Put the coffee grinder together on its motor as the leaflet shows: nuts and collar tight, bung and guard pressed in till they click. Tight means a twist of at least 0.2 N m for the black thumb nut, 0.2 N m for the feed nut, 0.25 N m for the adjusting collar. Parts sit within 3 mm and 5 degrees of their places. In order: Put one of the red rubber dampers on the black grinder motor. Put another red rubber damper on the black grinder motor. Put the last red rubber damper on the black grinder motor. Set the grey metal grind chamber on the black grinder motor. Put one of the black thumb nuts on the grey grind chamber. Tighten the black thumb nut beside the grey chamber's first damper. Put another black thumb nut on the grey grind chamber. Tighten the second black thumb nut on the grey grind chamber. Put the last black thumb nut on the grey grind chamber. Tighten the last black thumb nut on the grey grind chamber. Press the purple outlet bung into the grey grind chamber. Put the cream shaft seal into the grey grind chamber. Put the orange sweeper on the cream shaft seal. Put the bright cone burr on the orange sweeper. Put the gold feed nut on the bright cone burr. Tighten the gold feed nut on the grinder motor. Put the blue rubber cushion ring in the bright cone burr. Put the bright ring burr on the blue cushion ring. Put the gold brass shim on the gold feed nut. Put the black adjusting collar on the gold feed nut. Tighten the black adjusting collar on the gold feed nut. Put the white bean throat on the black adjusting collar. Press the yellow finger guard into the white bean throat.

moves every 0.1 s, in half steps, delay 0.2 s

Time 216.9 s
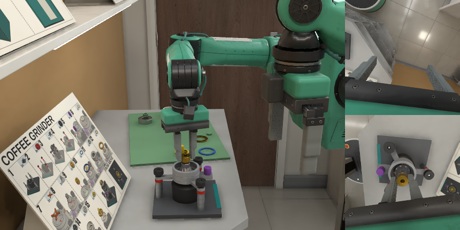C520 R504613484500600500400500498025e509560577 L542566390500600500513500401110e624552379

R502500502500624500500
R502500502500626500500
R502500502500624500500
R502500502500624500500
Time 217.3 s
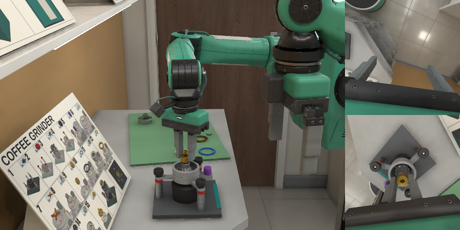C520 R504613484500600500435500576025e509558577 L542566390500600500513500401110e624552379

R502500502498622500500
R502500502498624500500
R502500502500624500500
R502500502500624500500
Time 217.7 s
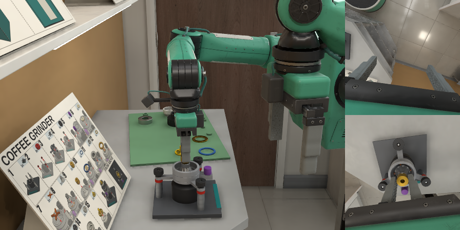C520 R504613484500600500518500598025e509556577 L542566390500600500513500401110e624552379

R502500502500622500500
R502500502500616500500
R502500502500576500500
hold
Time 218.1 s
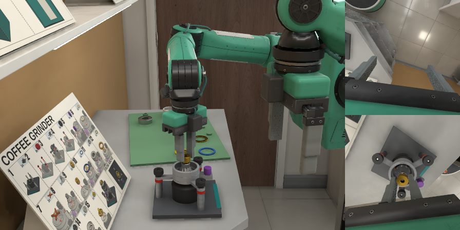C520 R504613484500600500587499548025e510553577 L542566390500600500513500401110e624552379

hold
hold
R502500504500450500515
R502500504500400500508
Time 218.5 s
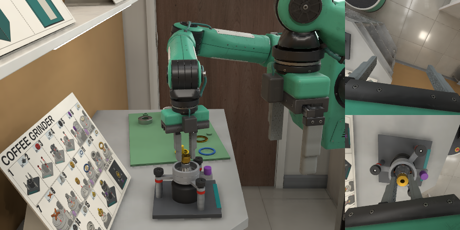C520 R504613484500600501596500528025e510552577 L542566390500600500513500401110e624552379

R502498502500378500500
R502496502500376500500
R502498502500376500500
R502498502500376502500
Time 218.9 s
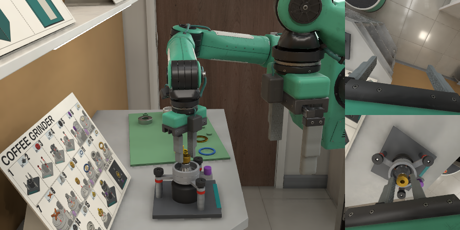C520 R504613484501600501558499581033e510555577 L542566390500600500513500401110e624552379

R502498502500376502500
R502498502500376500500
R502498502500376500500
R502498502500378500500
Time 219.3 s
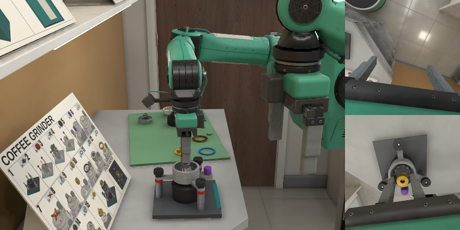C520 R504613484500600501473499596033e509558577 L542566390500600500513500401110e624552379

R502498504500376500500
R502498504500376500500
R502498502500376500500
R502498502500376500500
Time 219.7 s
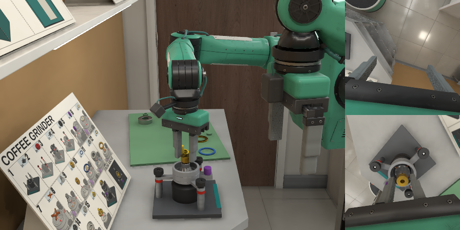C520 R504613484500600500408500540033e509560577 L542566390500600500513500401110e624552379

R502498502500378500500
R502498502500378500500
R502498502500378500500
R502498502500376500500
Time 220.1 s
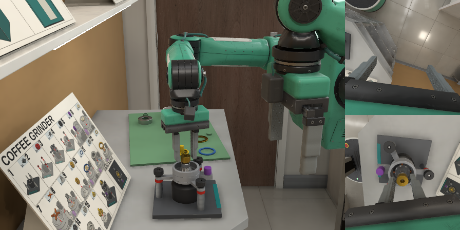C520 R504613484500600500411500454033e509562577 L542566390500600500513500401110e624552379

R502498502500374500500
R502498502500376502500
R502498502500376502500
R502498502500378500500
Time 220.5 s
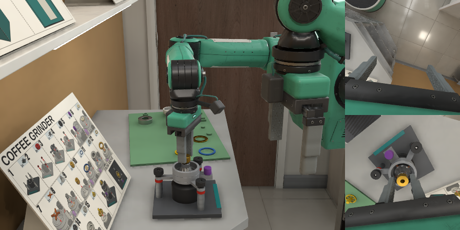C520 R504613484500600500480500402033e508563577 L542566390500600500513500401110e624552379

R502498502502376500500
R502498504500392500467
R502498502500474500500
R502498502500566500500
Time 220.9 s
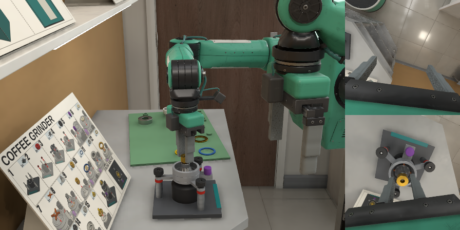C520 R504613484500600500563500422033e508564577 L542566390500600500513500401110e624552379

R502498502500614500500
R502498502500624500500
R502498502500624500500
R502498502500624500500
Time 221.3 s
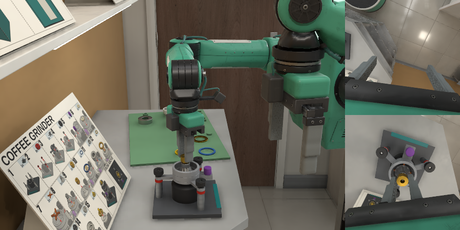C520 R504613484500600500524500403025e509563577 L542566390500600500513500401110e624552379

R502498502498624500500
R502498502498624500500
R502498502498624500500
R502500502498624500500
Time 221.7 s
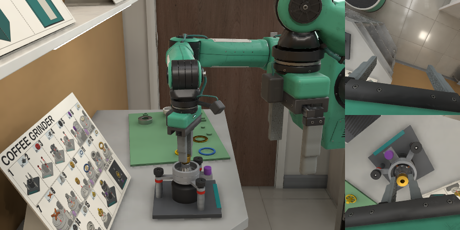C520 R504613484500600500439501420025e509562577 L542566390500600500513500401110e624552379

R502500502500624500500
R502500502500622500500
R502500502500624500500
R502500502500624500500
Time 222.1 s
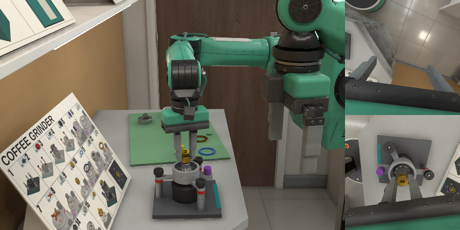C520 R504613484500600500400500497025e509560577 L542566390500600500513500401110e624552379

R502500502500624500500
R502500502498626500500
R502500502498624500500
R502500502500624500500
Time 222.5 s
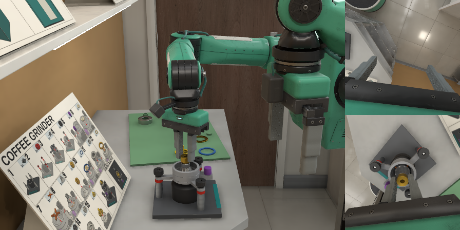C520 R504613484500600500434500576025e509559577 L542566390500600500513500401110e624552379

R502500502500624500500
R502500502500624500500
R502500502500624500500
R502500502498622500500
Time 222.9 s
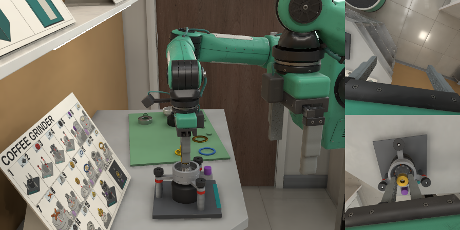C520 R504613484500600500518500598025e509556577 L542566390500600500513500401110e624552379

R502500502498624500500
R502500502500616500500
R502500502500576500500
hold
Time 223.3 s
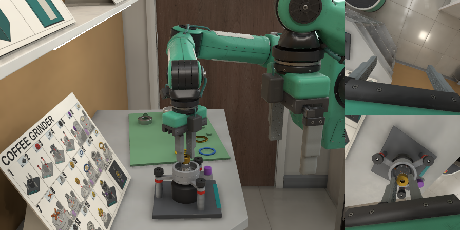C520 R504613484500600500587500549025e510553577 L542566390500600500513500401110e624552379

hold
hold
R502500502500450500515
R502500502500400500508
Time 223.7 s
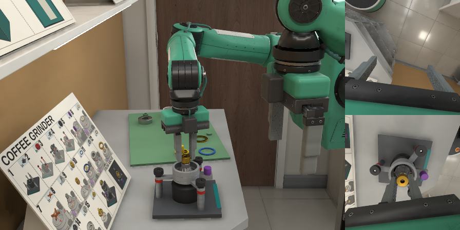C520 R504613484500600500596500528025e510553577 L542566390500600500513500401110e624552379

R502498504500378500500
R502496504500376500500
R502496502500376500500
R502498502500376500500
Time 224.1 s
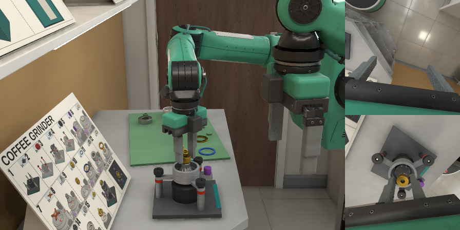C520 R504613484500600500559499581033e509555577 L542566390500600500513500401110e624552379

R502500502500376500500
R502498502500376502500
R502496502500378502500
R502498502500376500500
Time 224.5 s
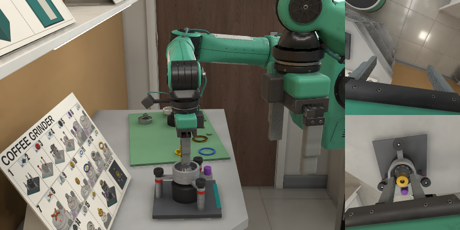C520 R504614484501600501473500596033e509558577 L542566390500600500513500401110e624552379

R502500502500378500500
R502498502500376500500
R502498504500378500500
R502498502500376500500
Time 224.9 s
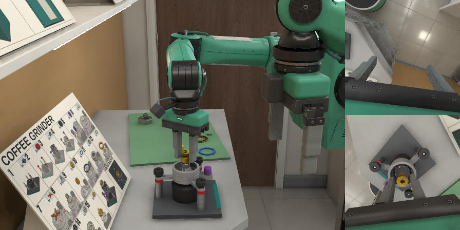C520 R504614484500600500408500540033e509560577 L542566390500600500513500401110e624552379

R502498502500376500500
R502498502500376500500
R502498504500376500500
R502498502500378500500
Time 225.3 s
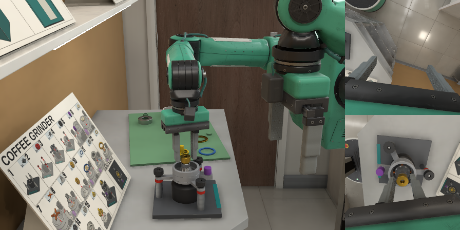C520 R504613484500600500411500454033e509562577 L542566390500600500513500401110e624552379

R502498502500378500500
R502498502500376502500
R502498502500376502500
R502498502500376500500
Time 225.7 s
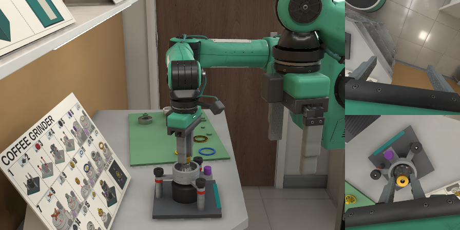C520 R504613484500600500480500402033e508563577 L542566390500600500513500401110e624552379

R502498502502376500500
R502498502502394500467
R504498502500474500500
R502498504500564500500
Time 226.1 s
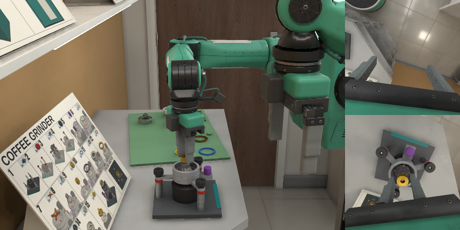C520 R504613484500600500563500422033e508564577 L542566390500600500513500401110e624552379

R502498504500614500500
R502498504498624500500
R502498502498622500500
R502498502500622500500
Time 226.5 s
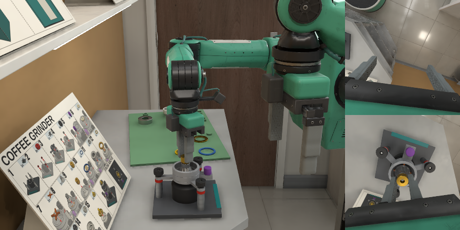C520 R504613484500600500524500403024e508563577 L542566390500600500513500401110e624552379

R502498502500622500500
R502498502500624500500
R502498502498622500500
R502498502498622500500
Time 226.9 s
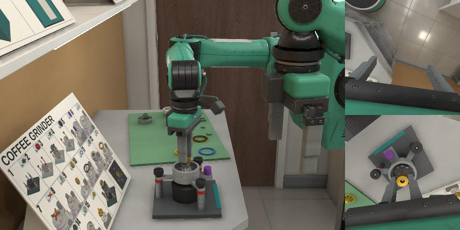C520 R504613484500600500441500419024e509562577 L542566390500600500513500401110e624552379

R502498502498622500500
R502498502500624500500
R502498502500622500500
R502500502500622500500
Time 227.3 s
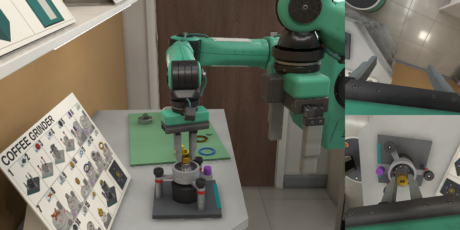C520 R504613484500600500400500494024e509561577 L542566390500600500513500401110e624552379

R502500502500622500500
R502500502498620500500
R502500502498620500500
R502500502500624500500
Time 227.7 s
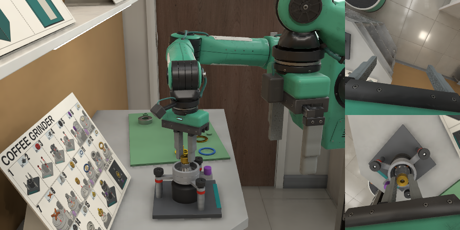C520 R504613484500600500432500573024e509559577 L542566390500600500513500401110e624552379

R502500502500622500500
R502500502500622500500
R502500502500622500500
R502500502498624500500
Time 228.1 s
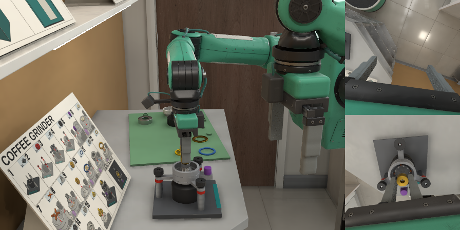C520 R504613484500600500513500599024e509557577 L542566390500600500513500401110e624552379

R502500504498624500500
R502500504500614500500
R502498502500458500500
hold
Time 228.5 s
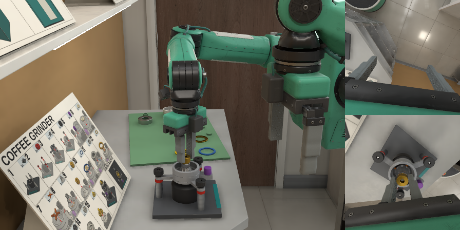C520 R504614484500600500584500554026e510554577 L542566390500600500513500401110e624552379

hold
hold
hold
R502498502500522502500
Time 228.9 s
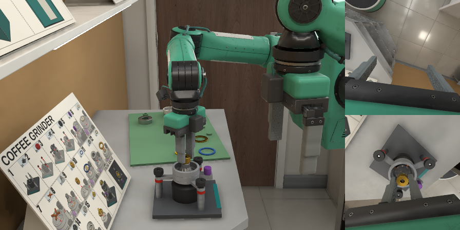C520 R504614484500600500565500576024e509555577 L542566390500600500513500401110e624552379

R502498502502542502500
R502498502500536500500
hold
hold
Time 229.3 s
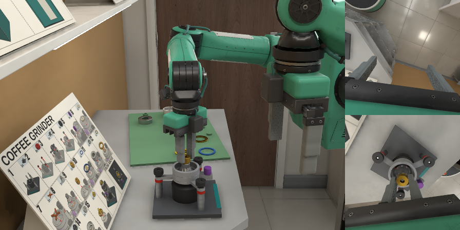C520 R505614484500600501577500564025e510554576 L542566390500600500513500401110e624552379

hold
R502498504500502500515
R502498504500502500508
hold
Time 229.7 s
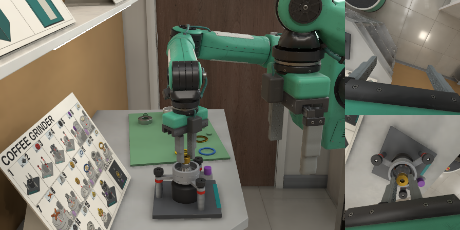C520 R505614484500600500579500562026e510555577 L542566390500600500513500401110e624552379

hold
hold
hold
R502488502
R502470502
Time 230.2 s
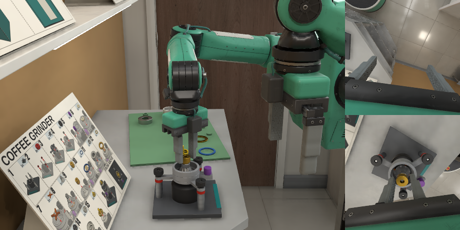C520 R505614484500600500579500561033e510555577 L542566390500600500513500401110e624552379

R507456520500490500500
R518456553500470500500
R524474585500450500500
R529502605500438500500
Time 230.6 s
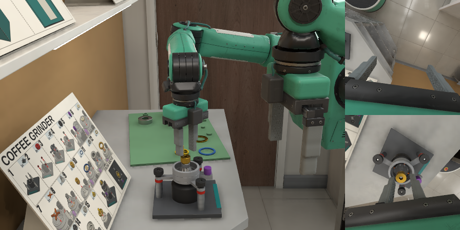C520 R506607488500600500573500568033e509551581 L542566390500600500513500401110e624552379

R533524614502428500500
R535534614502420500500
R535538612502414500540
R535538612502410498500
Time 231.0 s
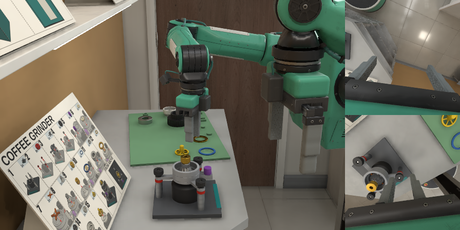C520 R512610511499600500532500595033e507554603 L542566390500600500513500401110e624552379

R535538616502406498500
R533538614500408498500
R533540612500410500500
R533542608502412500500
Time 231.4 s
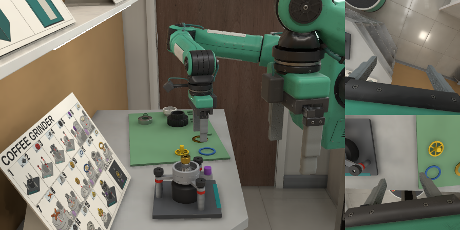C520 R519618534500600500468500595073e509561625 L542566390500600500513500401110e624552379

R528544591502416500500
R521548569502424500500e527524563
R514546543502432500500
R507536522502440500500
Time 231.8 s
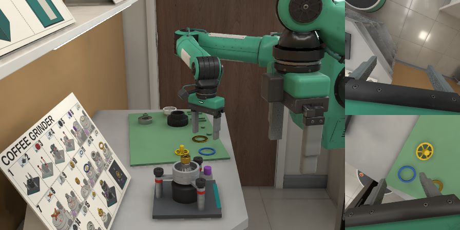C520 R524627552500600500420500560073e515567644 L542566390500600500513500401110e624553379

R504520508500458500500
R502510504
R502502502500496500500
hold
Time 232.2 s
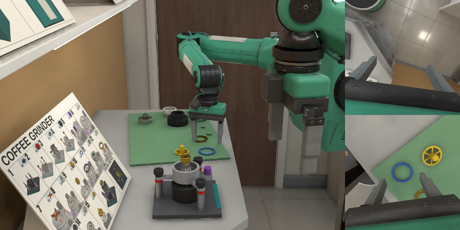C520 R525633555500600500405500532073e516570647 L542566390500600500513500401110e624553379

hold
R502510502 Le500486500
R502522502500502498500
R502532502
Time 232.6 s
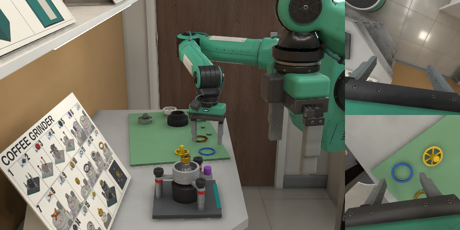C520 R525634555500600501405500532073e516570646 L542566390500600500513500401110e624552379

R502534502
R502526502
R502516502
R502506502
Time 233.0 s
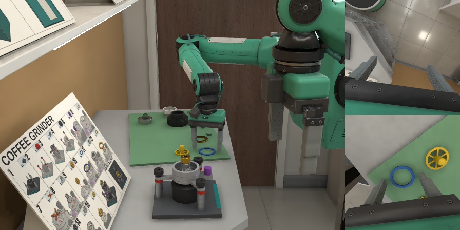C520 R525640555501600501406501533073e516574646 L542566390500600500513500401110e624552379

hold
hold
R502500502500500500479
hold
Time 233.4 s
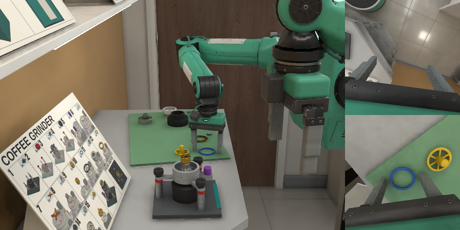C520 R525641555501600501406500533073e516574646 L542566390500600500513500401110e625552379

hold
hold
R502488500500498500500
R502470500500494500500
R498444490500490502500
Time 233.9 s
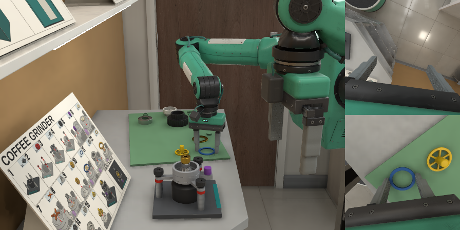C520 R525641555501600501406500533055e516574646 L542566390500600500513500401110e625552379

R493420474500488500500
R486412447500486500500e478446451
R478422421500486500500
R473440401500484500500
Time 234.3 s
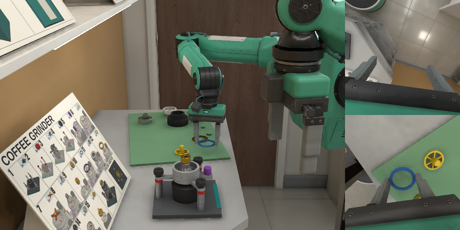C520 R524629551501600501403500526055e513566640 L542566390500600500513500401110e625552379

R469452390500484500500
R469460390498482500500
R469460388498482502500
R469462388498482502500
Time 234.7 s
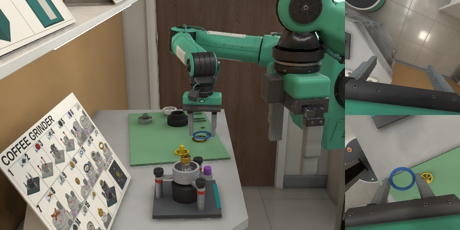C520 R518617530501600501401501515055e507560618 L542566390500600500513500401110e624552379

R469462388498482502500
R469462388498484500500
R469464390500484502500
R473478403500484502500
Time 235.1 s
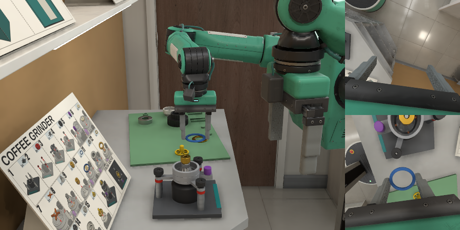C520 R511609506501600501400501501055e506557595 L542566390500600500513500401110e624552379

R478500421498486502500
R484518447498488502500
R491526476498490502500
R496520494498492500500
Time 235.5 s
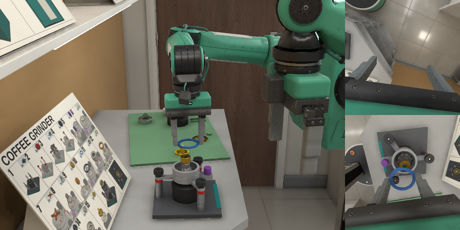C520 R506606486501600501400501491055e509557578 L542566390500600500513500401110e624552379

R500510502
R502502502
hold
hold
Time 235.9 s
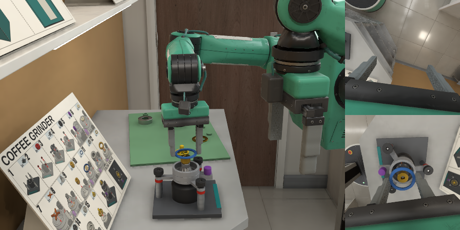C520 R505610484501600500401501486055e509559577 L542566390500600500513500401110e624552379

R502500502
R502504502500500502500
R502508502
R502510502
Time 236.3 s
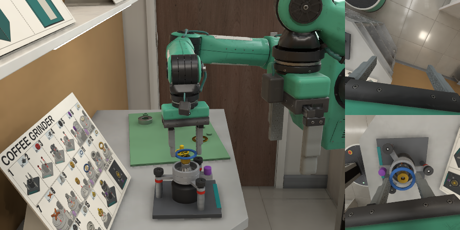C520 R505610484501600500401501486055e509559577 L542566390500600500513500401110e624552379

R502508504
R502508504
R502508502
R502510502
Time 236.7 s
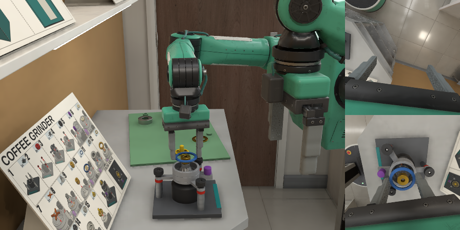C520 R505612484500600500401500486055e509560577 L542566390500600500513500401110e624552379

R502510502
R502510502
R502508502
R502508502
